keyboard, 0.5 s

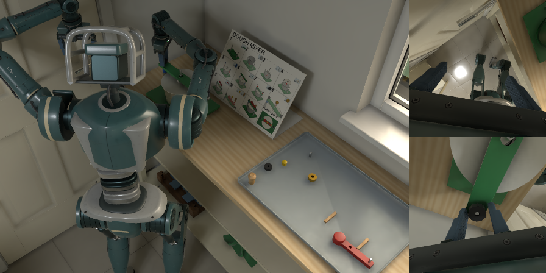R -187 1217 1614, -1 100 1, -26 1 -97, 39. L -479 1026 1414, 0 100 0, 100 0 -9, 110. Base. Camera 2203, -1 73 69, 100 1 0

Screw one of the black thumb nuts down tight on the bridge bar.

R> f1 q55 l1
